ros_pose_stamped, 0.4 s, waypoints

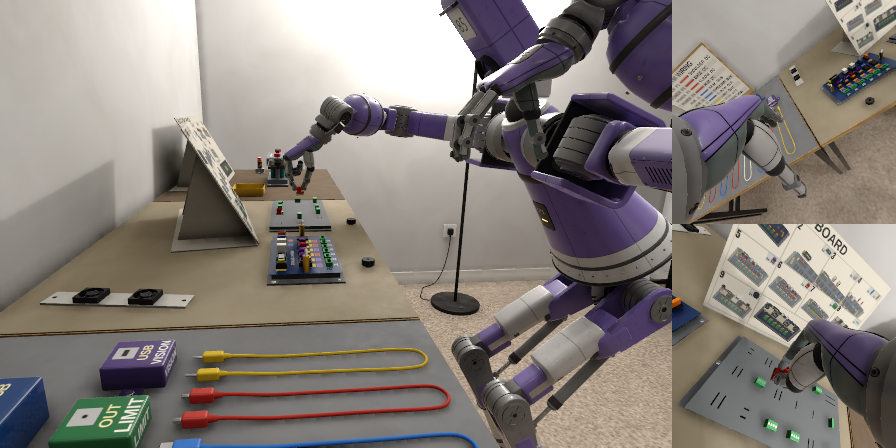R 609 -244 103, 0 0 -100, 100 1 0, 2, tips 15 33 124, 16 56 126, 7 44 67, -10 41 59. L 348 367 259, 0 0 -100, -100 0 0, 96, tips 15 12 123, 21 -106 124, 4 -106 125, -13 -107 122. Base. Camera 634 942 317, -10 -96 -26, -99 11 1
right_pose: {position: {x: 0.6089, y: -0.2441, z: 0.1027}, orientation: {x: 0.704, y: 0.710, z: -0.001, w: 0.002}}
right_gripper: {position: 0.0017}
right_thumb: {thumb_x: 0.0147, thumb_y: 0.0334, thumb_z: 0.1241}
right_index: {index_x: 0.0161, index_y: 0.0564, index_z: 0.1258}
right_middle: {middle_x: 0.0066, middle_y: 0.0439, middle_z: 0.0675}
right_ring: {ring_x: -0.0099, ring_y: 0.0406, ring_z: 0.0593}
left_pose: {position: {x: 0.3481, y: 0.3674, z: 0.2594}, orientation: {x: -0.706, y: 0.708, z: 0.001, w: 0.000}}
left_gripper: {position: 0.0960}
left_thumb: {thumb_x: 0.0151, thumb_y: 0.0123, thumb_z: 0.1230}
left_index: {index_x: 0.0211, index_y: -0.1057, index_z: 0.1242}
left_middle: {middle_x: 0.0039, middle_y: -0.1064, middle_z: 0.1251}
left_ring: {ring_x: -0.0125, ring_y: -0.1069, ring_z: 0.1215}
base: {forward: 0.0000, left: 0.0000, turn_left: 0.000}

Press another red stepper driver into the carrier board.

right_pose: {position: {x: 0.6088, y: -0.1490, z: 0.1074}, orientation: {x: 0.704, y: 0.710, z: -0.002, w: 0.001}}
right_gripper: {position: 0.0001}
right_thumb: {thumb_x: 0.0159, thumb_y: 0.0448, thumb_z: 0.1208}
right_index: {index_x: 0.0176, index_y: 0.0444, index_z: 0.1217}
right_middle: {middle_x: 0.0066, middle_y: 0.0440, middle_z: 0.0630}
right_ring: {ring_x: -0.0099, ring_y: 0.0419, ring_z: 0.0567}
left_pose: {position: {x: 0.3485, y: 0.3672, z: 0.2592}, orientation: {x: -0.706, y: 0.708, z: 0.001, w: 0.000}}
left_thumb: {thumb_x: 0.0151, thumb_y: 0.0120, thumb_z: 0.1231}
left_middle: {middle_x: 0.0040, middle_y: -0.1065, middle_z: 0.1250}
base: {forward: 0.0001, left: 0.0001, turn_left: 0.000}
